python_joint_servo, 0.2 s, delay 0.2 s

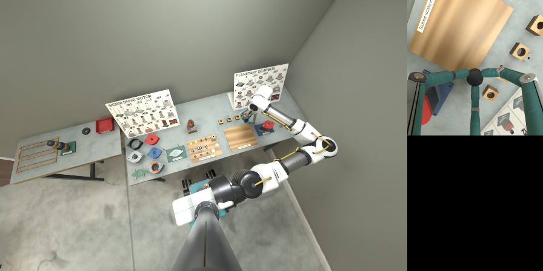R joints 105 91 -100 124 91 -91 36, 421 -479 117, 0 1 -100, 100 -5 0, 25, tips 0 -19 199, 16 9 199, -16 10 199. Torso joints 313. Base. Camera 84 -29 1012, 34 -11 -93, -33 -94 0
arm.servo_j([1.838, 1.585, -1.741, 2.163, 1.588, -1.593, 0.634])
arm.gripper.move(0.025)
arm.move_thumb(0.000, -0.019, 0.199)
arm.move_index(0.016, 0.009, 0.199)
arm.move_middle(-0.016, 0.010, 0.199)
torso.move(0.313)
base.move(0.000, 0.000, 0.000)

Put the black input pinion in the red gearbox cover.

arm.servo_j([1.918, 1.754, -1.700, 2.049, 1.593, -1.724, 0.397])
arm.gripper.move(0.010)
arm.move_thumb(0.000, -0.010, 0.197)
arm.move_index(0.004, 0.001, 0.194)
arm.move_middle(-0.004, 0.003, 0.195)
torso.move(0.312)
